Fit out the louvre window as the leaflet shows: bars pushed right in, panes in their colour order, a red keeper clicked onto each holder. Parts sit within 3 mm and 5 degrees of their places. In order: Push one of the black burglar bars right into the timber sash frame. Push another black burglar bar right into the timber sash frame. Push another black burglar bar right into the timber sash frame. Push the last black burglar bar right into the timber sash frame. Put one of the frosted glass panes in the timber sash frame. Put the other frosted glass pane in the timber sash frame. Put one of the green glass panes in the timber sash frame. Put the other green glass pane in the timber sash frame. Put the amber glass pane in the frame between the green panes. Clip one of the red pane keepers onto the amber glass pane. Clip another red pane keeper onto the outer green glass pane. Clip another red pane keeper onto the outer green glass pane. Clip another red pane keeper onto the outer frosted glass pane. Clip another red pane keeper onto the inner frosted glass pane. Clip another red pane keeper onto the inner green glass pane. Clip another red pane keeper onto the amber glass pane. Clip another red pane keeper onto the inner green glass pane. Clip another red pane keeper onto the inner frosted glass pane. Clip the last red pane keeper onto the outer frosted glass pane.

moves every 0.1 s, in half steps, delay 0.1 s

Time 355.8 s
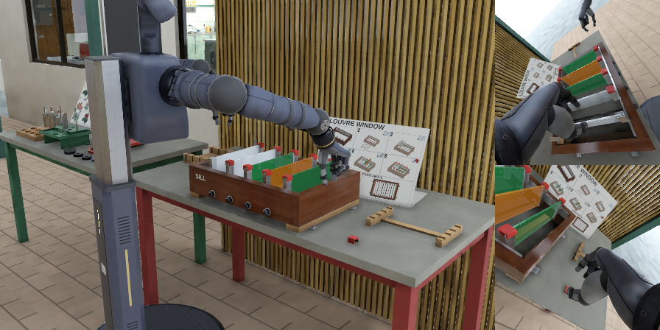C516 R560624618500600500566500575022t515521624i515573625m507544574r490541565l479539559e486549554 L473599732500600498410500544020t515478624i515428626m506456574r490460566l478460559e401557807

R553586480 L458482602501472503500
R552586482499502497500 L452482599502472501500
R550586483 L449482597502474501500
R537580486501502498500 L443482595500474500500
R524568491 L439484593500472500500
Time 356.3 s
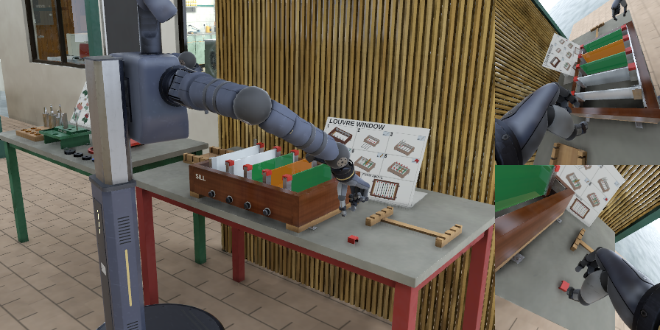C516 R574647613499600500567500574022t515521624i515573625m507544574r490541565l479539559e501557562 L461593759500600499402500520020t515478624i515428626m506456574r490460566l478460559e367555803

R511542496 L433484588502472501500
L428482586502474501500
L425482582502474501500e419506441
L424484579502474501500e427510442
R500502500 L424484579502474501500e440512439
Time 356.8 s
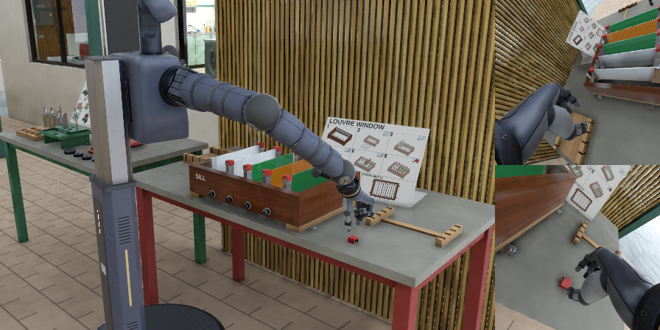C516 R577656612500600500568500573022t515521624i515573625m507544574r490541565l479539559e506561566 L445589781500600499400500497020t515478624i515428626m506456574r490460566l478460559e340554787

L426488576500474500500e449510443
L437508561499480502500
L455526545501486503500
L478524525502492501500
hold
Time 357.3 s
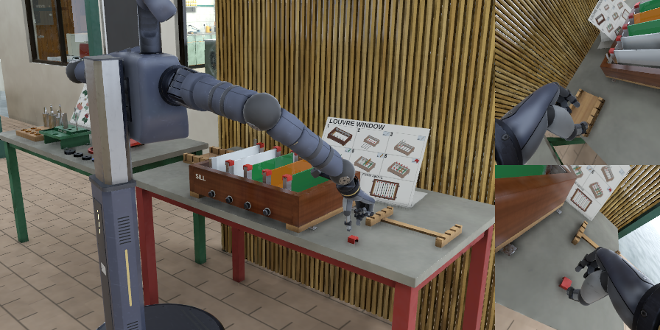C516 R577656612500600500568500573022t515521624i515573625m507544574r490541565l479539559e506561566 L425588801500600499403500474020t515478624i515428626m506456574r490460566l478460559e327556773

hold
L501502498
R501506498
R499520497
R499536497497502501500
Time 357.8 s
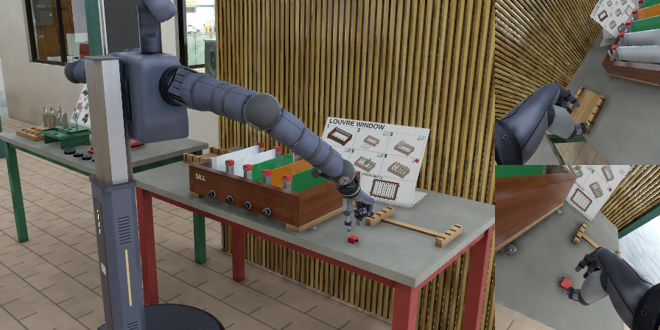C516 R577656612500600500568500573022t515521624i515573625m507544574r490541565l479539559e506561566 L424589802500600500404500473020t515478624i515428626m506456574r490460566l478460559e326556772

R499540497
R501534498
R499530497
R498526499
R500518500
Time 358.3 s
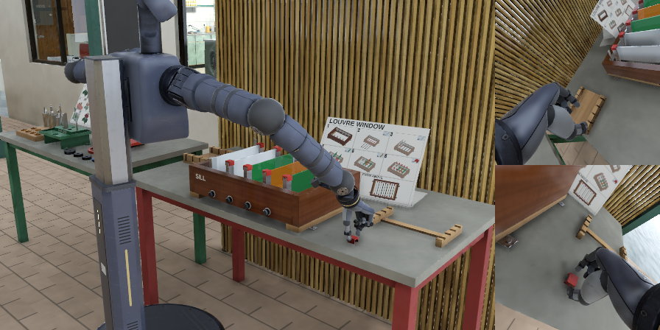C516 R577665612500600499569501573022t515521624i515573625m507544574r490541565l479539559e509565569 L424589802500600500404500473020t515478624i515428626m506456574r490460566l478460559e326556772

R501508498
hold
Rt500505500i500496500
Ri500495500
Rt500505500i500495500
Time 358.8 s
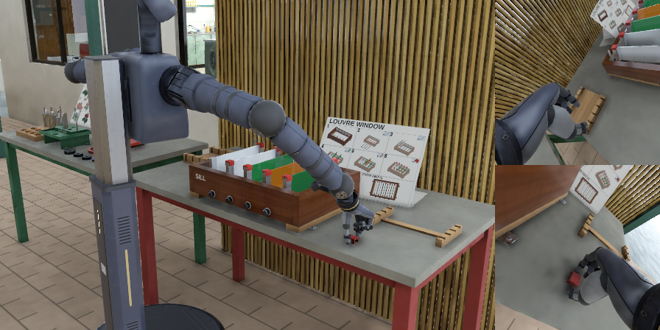C516 R577667612500600499569501573021t515522624i515572625m507544574r490541565l479539559e509566569 L424589802500600500404500473020t515478624i515428626m506456574r490460566l478460559e326556772

Rt500504500i500495500
Rt500504500i500495500
Rt500504500i500495500
Rt500504500i500495500
Rt500506498i500494498
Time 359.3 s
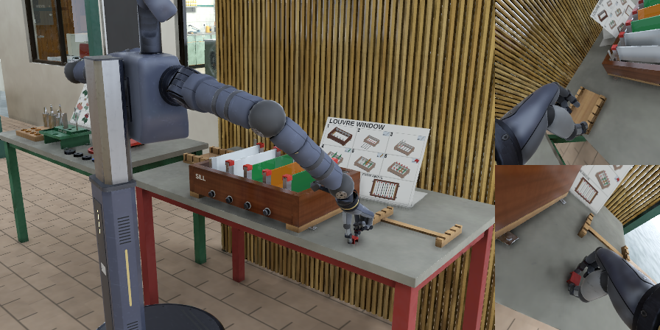C516 R577667612500600499569501573011t515529625i515565626m507544574r490541565l479539559e509566569 L424589802500600500404500473020t515478624i515428626m506456574r490460566l478460559e326556772

Rt502519494i503481493m500500498r500500498l500501498
Rt504531487i506470486m500500497r500500497l501500497
Rt504534484i507467483m500500497l501501497
Rt504535484i507467483m500500497r500500497l501501497
Rt504534485m500500497r500500497
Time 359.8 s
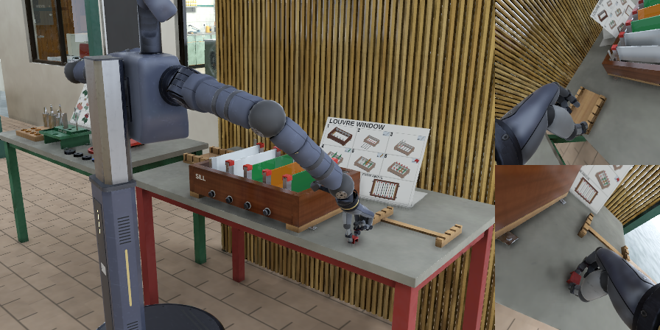C516 R577667612500600499569501573007t515531624i515562625m507544571r490541563l479539557e509566569 L424589802500600500404500473020t515478624i515428626m506456574r490460566l478460559e326556772

Ri507466483m500500497l500500498
Rm500500497r500501497l500500498
R500498500
R500466500m500500497r500501497l500501498
R500430500
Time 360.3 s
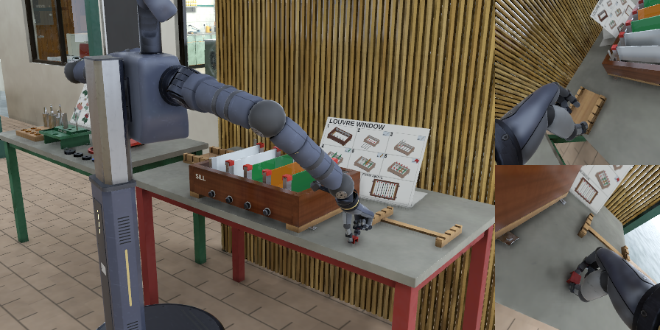C516 R577666612500600499569501573007t515531624i515562625m507544567r490541559l479540553e509566569 L424589802500600500404500473020t515478624i515428626m506456574r490460566l478460559e326556772

R498406499m500500497r500501498l500501498
R494394504502498501500
R486392511502494501500
R477398522500490500500m500501499r500501499e456474471
R461410537500484500500e460482473
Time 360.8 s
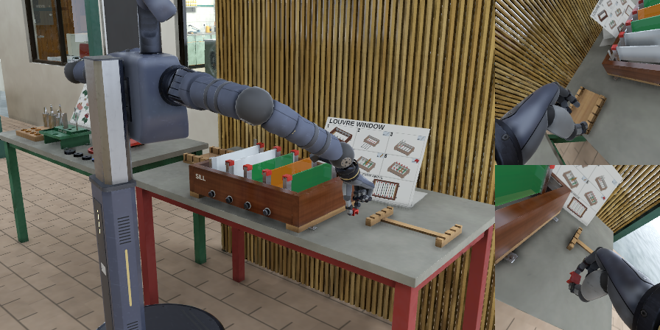C516 R576641613500600500567500574007t515531624i515562625m507544564r490542556l478542551e500556561 L424589802500600500404500473020t515478624i515428626m506456574r490460566l478460559e326556772

R446424550500478500500e465488480
R433444564501474503500e475492486
R424464571501470503500e485494493
R420480573500466500500e493498497
R418492577500466500500
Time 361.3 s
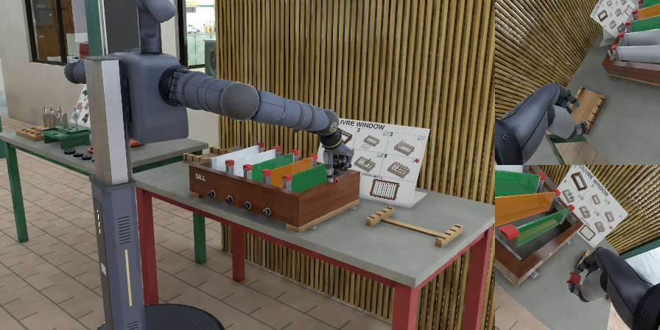C516 R562623625500600499553500585008t515531624i515562625m507545563r490543556l478542551e492552557 L424589802500600500404500473020t515478624i515428626m506456574r490460566l478460559e326556772

R418498577501466503500
R418498577501466503500
R418498577502466501500
R417498576502468501500
R417498576500468500500
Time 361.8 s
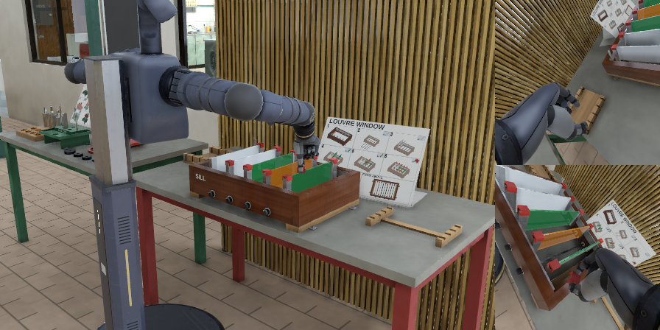C516 R538620648501600500521500598008t515531624i515562625m507545563r490543556l478542551e495553558 L424589802500600500404500473020t515478624i515428626m506456574r490460566l478460559e326557772

R418498577500466500500
R418500577499466502500
R418500577501468503500
R418498577502468501500e565518559
R417496576500466500500e570518572
